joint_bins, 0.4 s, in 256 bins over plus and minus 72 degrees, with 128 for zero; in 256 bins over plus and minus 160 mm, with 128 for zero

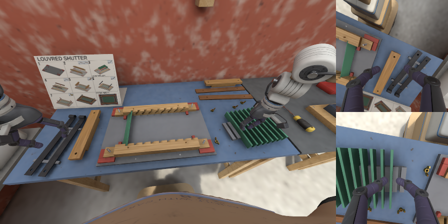R joints 121 59 -128 113 -73 9 44, 340 -402 88, 0 1 -100, -11 99 1, 18, tips 0 -18 146, 0 17 147. L joints 143 54 -130 126 -77 26 90, 307 360 188, 0 0 -100, -43 90 0, 53, tips 0 35 146, 0 -35 146. Torso joints 514. Base. Camera 97 -9 530, 65 -7 -76, -10 -99 0

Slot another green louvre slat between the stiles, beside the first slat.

128 128 128 128 128 128 128 36 128 128 128 128 128 128 128 128 128 128 128 128 128 108 128 128 128 128 128 128 128 128 128 128
